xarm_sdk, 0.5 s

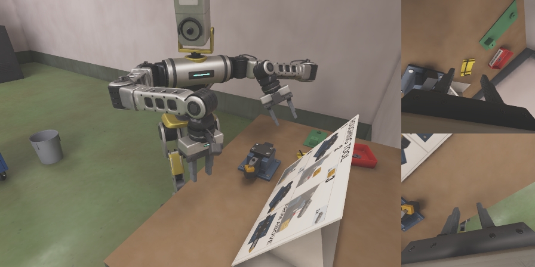R 565 -175 114, 0 1 -100, 24 -97 -1, 40. L 395 244 135, 44 33 -84, 36 79 50, 60. Base. Camera 1029 -356 524, -81 31 -49, 36 93 1
right.set_servo_cartesian([564.8, -174.8, 114.2, -179.6, 0.0, 13.8])
right.set_gripper_position(306)
left.set_servo_cartesian([395.4, 244.3, 135.5, 149.2, 13.3, 147.7])
left.set_gripper_position(465)
base.move(0.0, 0.0, 0.0)

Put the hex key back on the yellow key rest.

finish()
